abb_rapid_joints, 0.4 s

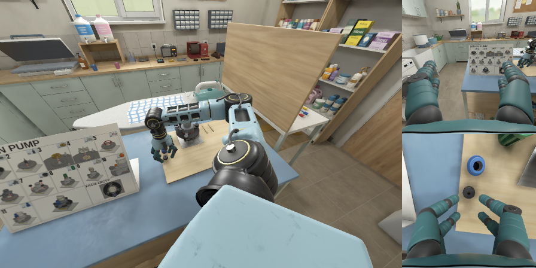R joints 56 80 -67 110 -99 82 -28, 414 -379 905, 0 0 -100, -55 -84 0, 33, tips 18 -25 131, 19 25 131, -19 25 131, -19 -25 131. L joints -7 28 63 131 109 -84 56, 369 362 1201, 78 -63 -7, -63 -77 -6, 112, tips 19 66 131, 19 -66 131, -19 -66 131, -19 66 131. Torso joints 714. Base. Head -65 42. Camera 86 -76 1421, 31 -67 -67, -91 -42 0
T_ROB_R: MoveAbsJ [56.0,80.1,-66.6,109.9,-98.6,82.2,-27.7], vmax, fine, tool0;
T_ROB_R: g_MoveTo 33.5;
T_ROB_R: Set_thumb [18.5,-24.6,131.2];
T_ROB_R: Set_index [18.6,25.0,131.1];
T_ROB_R: Set_middle [-18.6,25.2,131.0];
T_ROB_R: Set_ring [-18.6,-25.1,131.1];
T_ROB_L: MoveAbsJ [-6.9,27.8,63.4,130.8,109.2,-84.2,55.7], vmax, fine, tool0;
T_ROB_L: g_MoveTo 111.7;
T_ROB_L: Set_thumb [18.6,66.1,131.0];
T_ROB_L: Set_index [18.6,-66.1,131.0];
T_ROB_L: Set_middle [-18.6,-66.1,131.0];
T_ROB_L: Set_ring [-18.6,66.2,131.0];
Set_torso [714.0];
Set_base [0.0,0.0,0.0];
Set_head [-65.4,42.2];

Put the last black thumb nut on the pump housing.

T_ROB_R: MoveAbsJ [53.2,78.6,-68.2,108.1,-101.1,78.4,-27.6], vmax, fine, tool0;
T_ROB_R: Set_thumb [18.5,-24.6,131.1];
T_ROB_R: Set_index [18.6,25.4,130.9];
T_ROB_R: Set_middle [-18.6,25.3,130.9];
T_ROB_R: Set_ring [-18.6,-25.5,131.7];
T_ROB_L: MoveAbsJ [-6.9,27.7,63.5,130.8,109.2,-84.3,55.6], vmax, fine, tool0;
